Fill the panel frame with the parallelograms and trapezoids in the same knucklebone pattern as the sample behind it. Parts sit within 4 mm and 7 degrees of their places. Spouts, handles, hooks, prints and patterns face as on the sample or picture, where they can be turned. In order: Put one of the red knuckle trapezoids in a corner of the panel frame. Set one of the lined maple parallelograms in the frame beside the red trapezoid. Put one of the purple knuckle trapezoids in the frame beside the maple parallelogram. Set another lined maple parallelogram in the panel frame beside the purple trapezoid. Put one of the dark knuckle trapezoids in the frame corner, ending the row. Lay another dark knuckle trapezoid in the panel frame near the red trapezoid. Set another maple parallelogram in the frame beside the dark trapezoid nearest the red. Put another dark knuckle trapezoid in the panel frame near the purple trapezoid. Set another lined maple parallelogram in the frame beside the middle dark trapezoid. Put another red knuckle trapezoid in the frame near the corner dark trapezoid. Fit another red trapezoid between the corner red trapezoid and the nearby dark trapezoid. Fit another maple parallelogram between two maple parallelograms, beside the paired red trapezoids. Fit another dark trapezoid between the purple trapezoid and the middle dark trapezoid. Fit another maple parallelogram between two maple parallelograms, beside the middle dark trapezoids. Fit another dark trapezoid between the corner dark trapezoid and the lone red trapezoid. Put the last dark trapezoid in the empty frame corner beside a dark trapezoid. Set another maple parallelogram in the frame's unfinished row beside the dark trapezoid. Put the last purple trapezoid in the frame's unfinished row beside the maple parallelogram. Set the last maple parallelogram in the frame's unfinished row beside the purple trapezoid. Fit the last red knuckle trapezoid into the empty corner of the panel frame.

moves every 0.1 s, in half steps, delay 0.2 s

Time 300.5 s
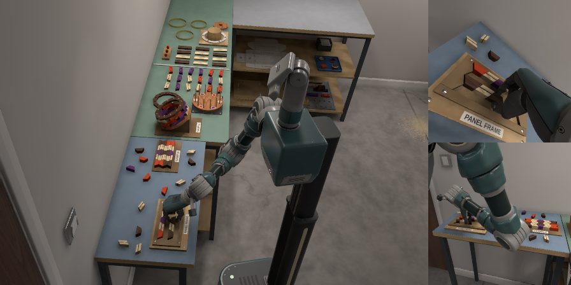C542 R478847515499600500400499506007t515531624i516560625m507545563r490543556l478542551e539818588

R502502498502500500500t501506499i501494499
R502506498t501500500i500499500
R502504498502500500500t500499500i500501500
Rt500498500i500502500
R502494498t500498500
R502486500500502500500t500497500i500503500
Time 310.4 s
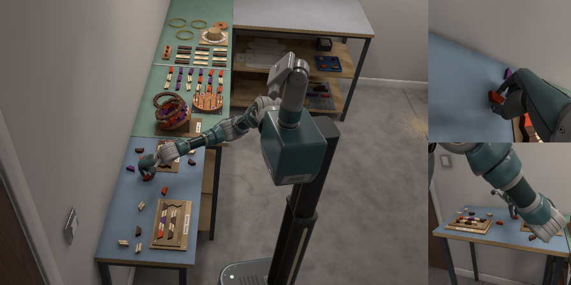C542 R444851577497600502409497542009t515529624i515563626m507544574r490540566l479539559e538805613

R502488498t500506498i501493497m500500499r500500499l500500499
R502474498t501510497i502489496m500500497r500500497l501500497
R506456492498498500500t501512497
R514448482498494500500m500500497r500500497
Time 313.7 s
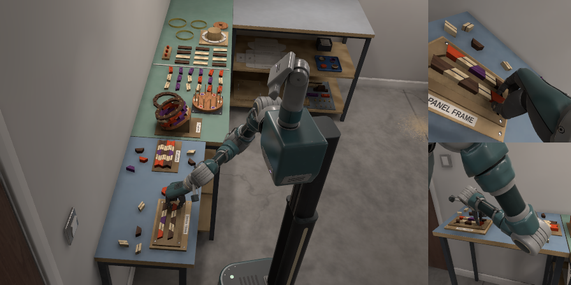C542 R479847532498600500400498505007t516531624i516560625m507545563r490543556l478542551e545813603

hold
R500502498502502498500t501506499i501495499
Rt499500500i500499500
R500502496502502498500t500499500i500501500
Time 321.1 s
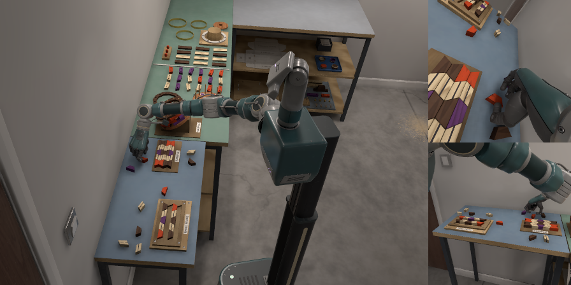C542 R435851606500600498477498403016t517525606i517568608m506544574r490541566l478539559e516781622

R502504498t500501500i500495500
Rt500501500i500495500
Rt500503500i501495500
Rt500504500i501495500
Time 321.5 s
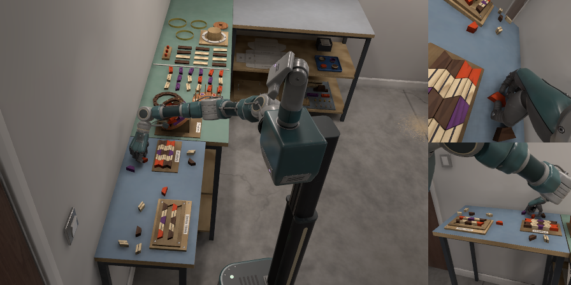C542 R435854606499600498477498403010t517529606i518563608m506544574r490541566l478539559e515782620

Rt500504500i500495500
R504496498t500501499i500498499
R504488498t501503497i501496497m500500498r500500498l501500499
R504474498t501506496i501494495m500500497r500500497l501500497
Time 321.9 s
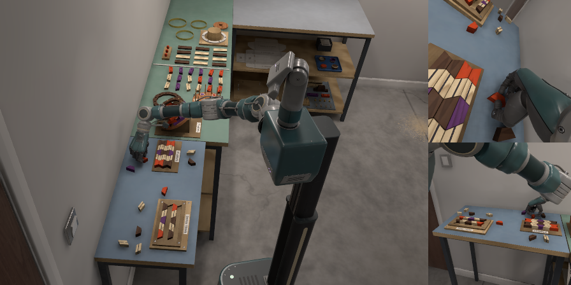C542 R435853606499600498477498403007t517530608i518560609m506544574r490541566l478539559e515782620

R506456492500504500500m500500497
R508448480500510500500i501493496m500500497r500500497l501500497
R514448460500518500500m500500497r500500497l501500498
R522458438500526500500m500500497l501501498e544484542
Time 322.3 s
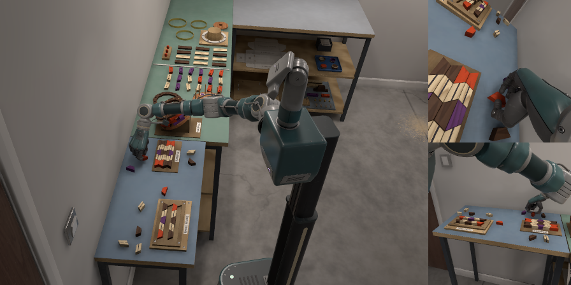C542 R436848605500600498475498403006t518531607i518561608m506544571r490541563l479539557e517781622

R531472412500532498500m500500497r500500497l500500498
R537486396500534498500
R539494388498536498500m500500497r500501497l500500498
R541498386498536500500
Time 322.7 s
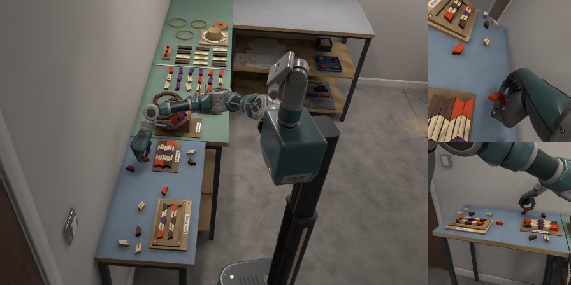C542 R440841592500600499457499410006t518531607i518561608m506544567r491540560l479539554e525777631

R539498388498538500500t499505497m500500497r499501498l500501498
R541500386498538498500
R539500388498538498500
R539500388498536498500m500501499r500501499l500501499
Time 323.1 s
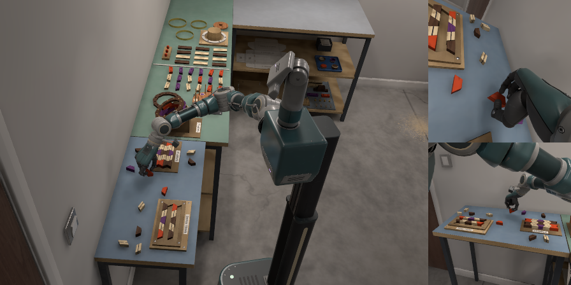C542 R448840570500600499436499423006t518531607i518561608m506544564r490541557l479540552e530778633

R539500388498536498500
R539500388498538498500
R539500390498538500500
R539500390498538500500
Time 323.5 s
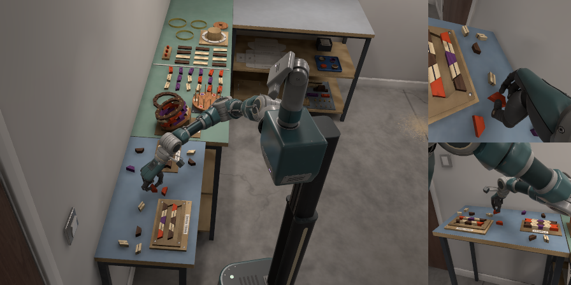C542 R456841548502600497419500441007t518531607i518561608m506545563r490542556l478541551e529787627

R539498390498538500500
R539500390500538498500
R539504392500538498500
R537506394500536500500
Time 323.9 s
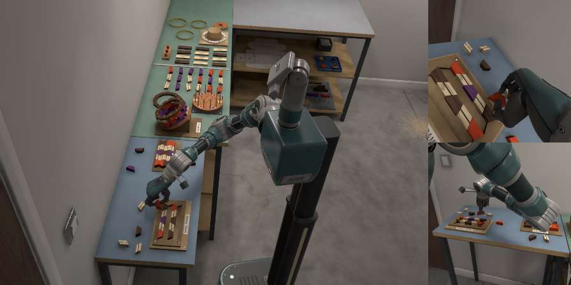C542 R463840526501600495407500464007t518531607i518561608m506545563r490542556l478541551e528802610

R535512404500534500500e503540392
R530514416500532500500e505530404
R522514438500526500500
R516510458500518500500
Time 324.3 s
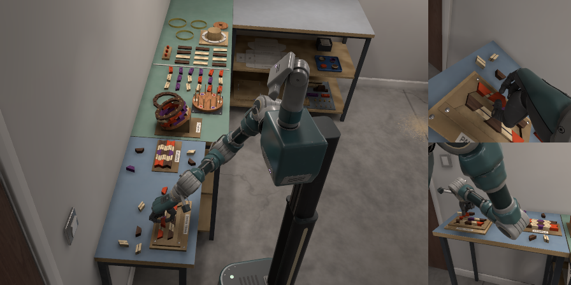C542 R470842505501600495401501488007t518531607i518560608m506545563r490542556l478541551e529813587

R510506480500510500500
hold
hold
hold
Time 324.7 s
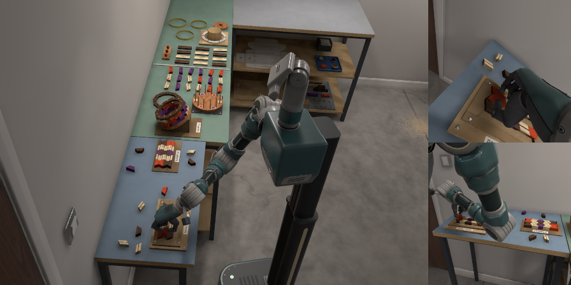C542 R472844498501600495400501500007t518531607i518560608m506545563r490542556l478541551e530816575

hold
R500500498
R500502498
hold
hold
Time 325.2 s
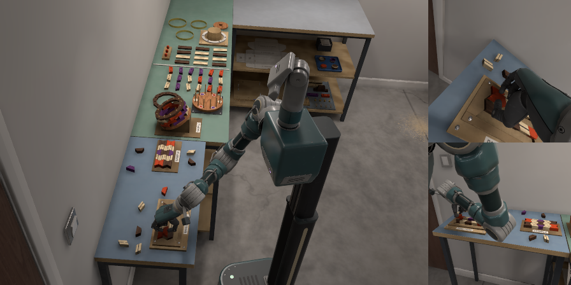C542 R472844498501600495400501500007t518531607i518560608m506545563r490542556l478541551e530816575

hold
R502500500498500500500
R502500500496500498500
R502504500496500496500
R502506500
R502510500
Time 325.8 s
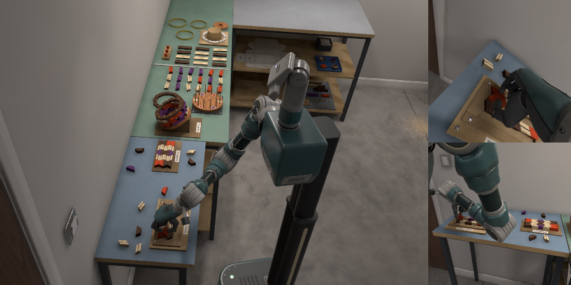C542 R472844498501600493400501500007t518531607i518560608m506545563r490542556l478541551e530816575

R502510500
R504510500
R504510498
R502512498
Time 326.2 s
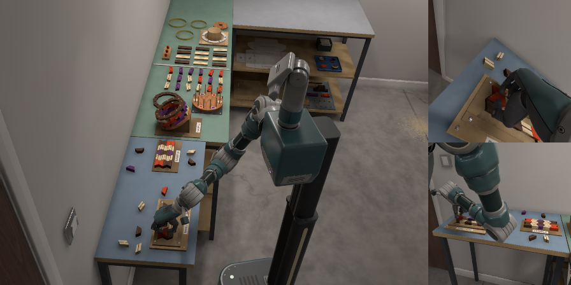C542 R472846498503600492400503500007t518531607i518560608m506545563r490542556l478541551e531817576

hold
R502502498
hold
hold
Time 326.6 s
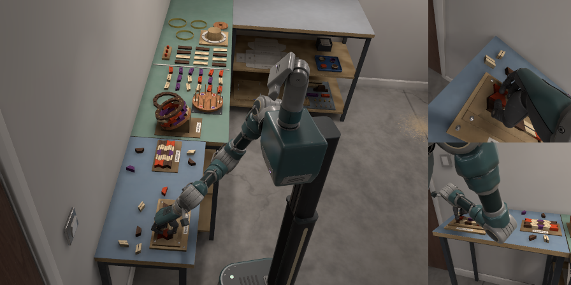C542 R472848498503600492400503500007t518531607i518560608m506545563r490542556l478541551e532817576

R502500498t500504498i501495498r500501500
R502502498500502500500t500501499i500499499r500501500
R502496498t500499500i500501500r500499500
R502486498500500500500t500498500i500502500r500499500
R494474492t500497501i500502500
R482472486502498502500t499494500i499507500m500499504r500499502l500499503
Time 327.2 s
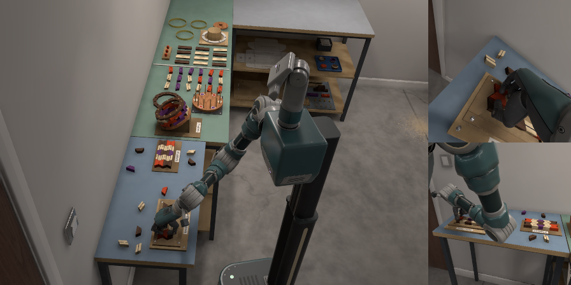C542 R472848498503600492400503501007t518531607i518561608m506545563r490543556l478541551e532817576

R462480474504498502500t499493499i499508499m500500506r500499506
R446492464506496502500t499495499i499507500m500500506r500499506l500498506
R434508456506496502500m500500506e452476454
R428520454506496504500i500501500m500499505r500500502l500500503
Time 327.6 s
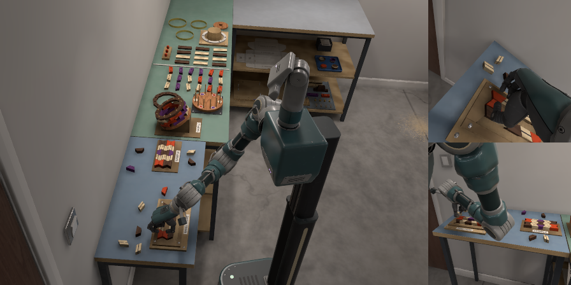C542 R468844496502600493400502499016t517525607i517567608m506544566r490541559l478540553e528816572

R432524456506496504500m500499504r500500502l501500502
R442522462506494504500r500500502l501500502
R458516472504496504500m500500501r500500502
R474510482502498504500r500500502l500500501
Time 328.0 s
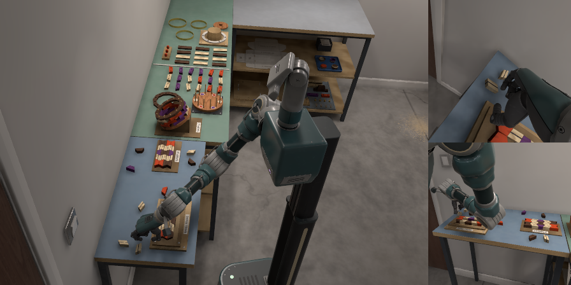C542 R454847487501600498400501497019t516523606i517570608m506543573r490541563l478539557e519811562

R488504490m500500501l500500501
hold
R502500498
hold
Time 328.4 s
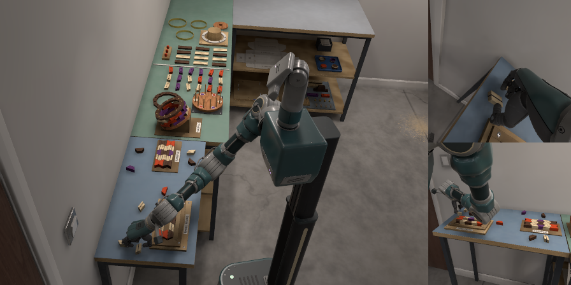C542 R447850483499600500400499495019t516523606i517570608m506543574r490541566l479539559e516808556

hold
hold
R502510500500498500500t501503500i500497500
R502518502t501505500i500495500
R504520502
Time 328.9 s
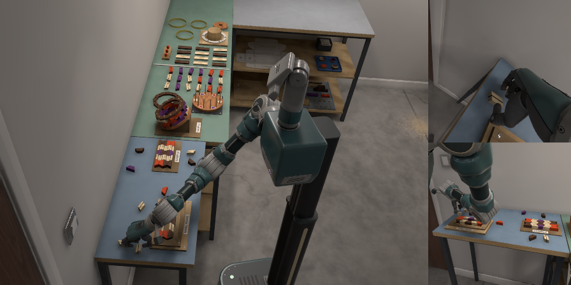C542 R447850483499600500400499495019t516523606i517570608m506543574r490541566l479539560e516808556

R502510500500500502500i501495500
R502504498t500502500i500495500
Rt500502500i500495500
Rt500503500i500495500
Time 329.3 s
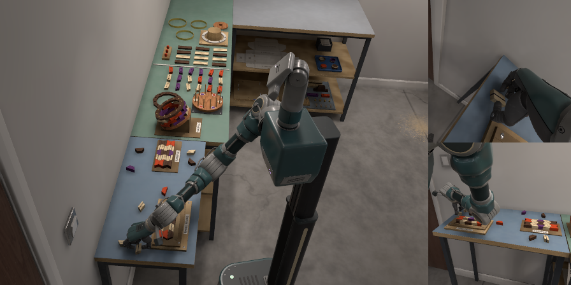C542 R447853483498600500400498494012t517527606i517565608m506543574r490541566l479539560e517809557

Rt500503500i500495500
Rt500503500i501495500
R502496500t500500499i500498499
R502488500t501503498i501496497m500500498r500500498l500500498
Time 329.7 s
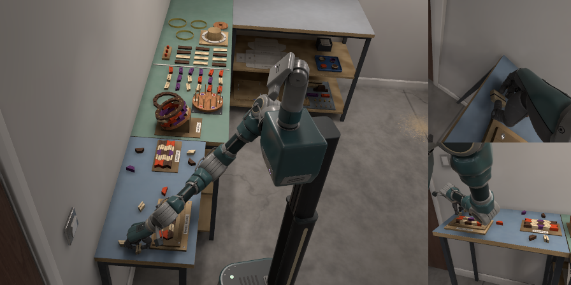C542 R447853483498600500400498494007t517530607i518560608m506543574r490541566l479539560e517809557

R504474500t501506497i501495496m500500497r500500497l501500497
R508458504m500500497
R518450512t500507497i501492497m500500497r500500497l501501497
R534452528498502498500m500500497r500500497e504506536
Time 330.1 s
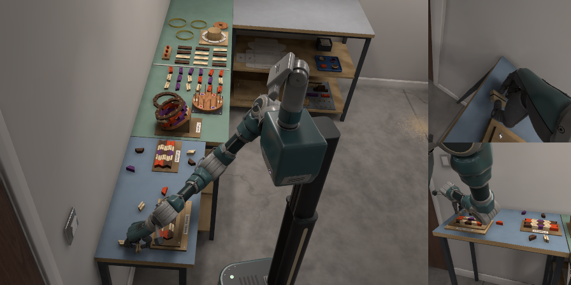C542 R447851483498600500400498494006t518530607i518560608m506543573r490541564l479539558e517809557

R552462546496504498500m500500497l500500498e516514554
R570482564496504498500m500500497r500500497l500500498
R580498574496504498500
R580510572496504498500m500500497r500501497l500501498
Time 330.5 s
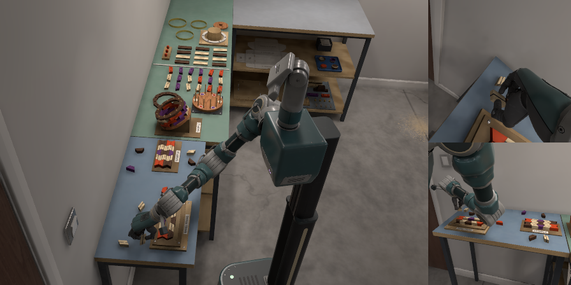C542 R453842489499600498400498495006t518531608i518560609m506543569r490541561l479540555e518810564

R570514564498504498500
R552516546498504498500t500507496m500500497r499501498l500501498
R534512530
R518508514
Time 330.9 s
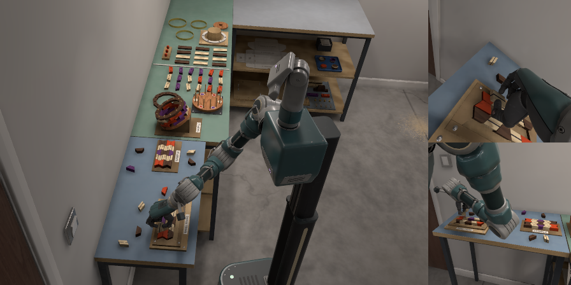C542 R468842503500600495400499498006t518531608i518560609m506543566r491541558l479540553e529815579

R508502502500500498500m500501499r500501499l500501499
hold
hold
hold
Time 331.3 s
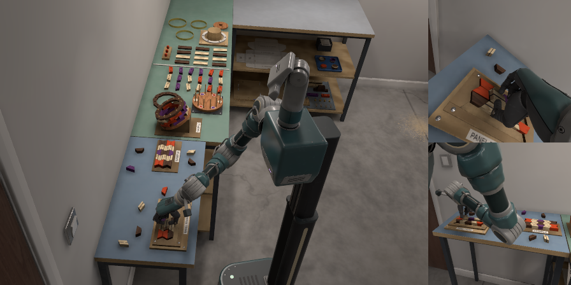C542 R473844507500600494400500499006t518531608i518560609m506544564r490542557l478541551e533816584

R502500500
R502500504498500500500
R502504504
R502508502
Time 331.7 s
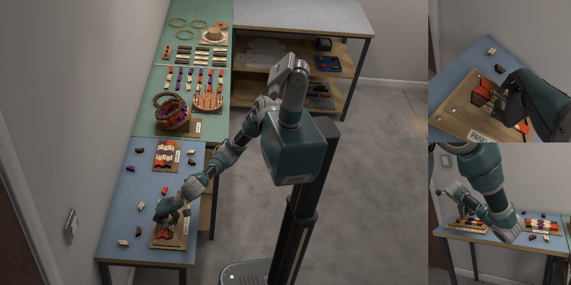C542 R473844507501600494400501499007t518531608i518560609m506544563r490542556l478542551e533816583

R502510498e496498504
R500510496
R500508496500500500500
R502510494
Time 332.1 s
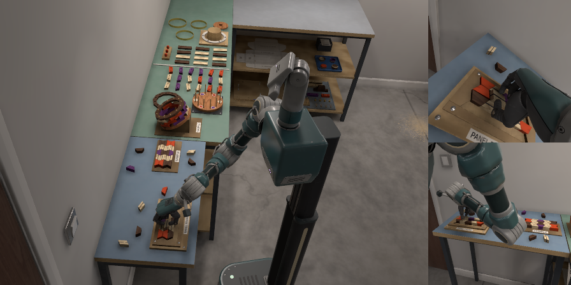C542 R473846508501600493400501499007t518531608i518560609m506544563r490542556l478542551e533816585

R504510494
R502508496
hold
hold
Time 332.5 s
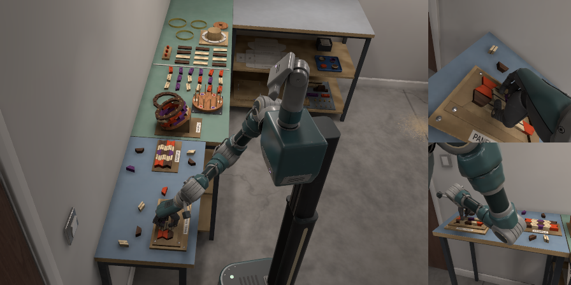C542 R472848507501600493400501499007t518531608i518560609m506544563r490542556l478542551e533816584

hold
R502500500t499504498i501495498
R502502500t500501500i500499500
R502496498t500499500i500501500
R502486498t501498500i500502500
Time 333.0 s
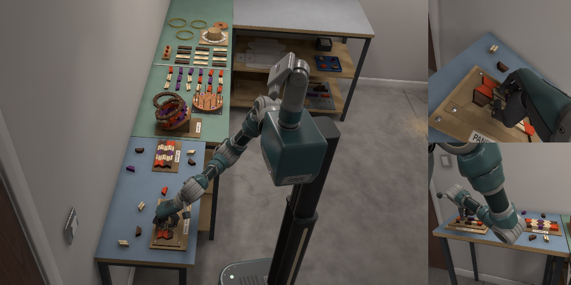C542 R472848507501600493400501499007t518531608i518560609m506544563r490542556l478542551e533816584

R494474496t501497501i500503500
R480470496502500502500t499494499i499508499m500499504r500500503l500499503
R458480492502498502500t499493499i499509499m500499507r500499504
R440496490504498502500t499496499i499507499m500499507r500497504l501498506
